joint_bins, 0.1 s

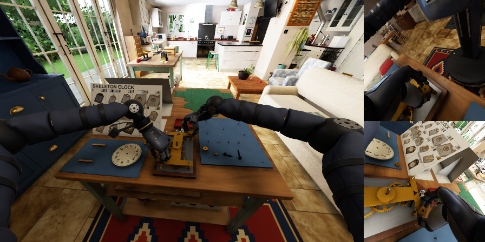R joints 94 26 -95 85 84 -51 14, 610 -10 86, 1 -1 -100, 67 74 0, 29, tips 15 25 124, 24 69 125, 6 68 125, -10 40 66, -21 39 59. L joints 96 46 -98 103 127 -69 -69, 440 119 85, 0 0 -100, 45 89 1, 16, tips 16 -32 124, 24 -63 125, 6 -63 125, -10 -42 56, -22 -42 51. Torso joints 575. Base. Camera 137 6 508, 80 5 -60, 6 -100 0

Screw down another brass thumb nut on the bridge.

120 124 141 113 148 115 78 77 128 128 128 128 128 128 128 128 128 128 128 128 128 128 128 125 119 131 119 129 109 104 4 128 128 128 128 128 128 128 128 128 128 128 128 128 128 128 129 128 128 128
